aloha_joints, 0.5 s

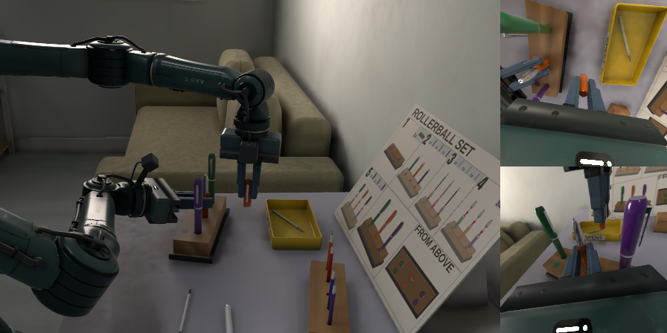R joints 54 5 -94 90 -26 -76 -88, 526 98 81, 96 18 -20, 19 -98 2, 13. L joints 86 5 -88 43 -93 89 -74, 606 65 111, -1 0 -100, 93 -37 -1, 15. Torso joints 325. Base. Camera 353 -808 548, 26 88 -39, 96 -26 5
[1.504, 0.080, -1.542, 0.744, -1.628, 1.547, -1.283, 0.13, 0.935, 0.088, -1.634, 1.569, -0.458, -1.333, -1.529, 0.12, 0.325, 0.000, 0.000, 0.000]

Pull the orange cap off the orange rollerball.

[1.387, 0.044, -1.580, 0.659, -1.667, 1.421, -1.324, 0.00, 0.936, 0.089, -1.634, 1.569, -0.457, -1.335, -1.531, 0.00, 0.325, 0.000, 0.000, 0.000]
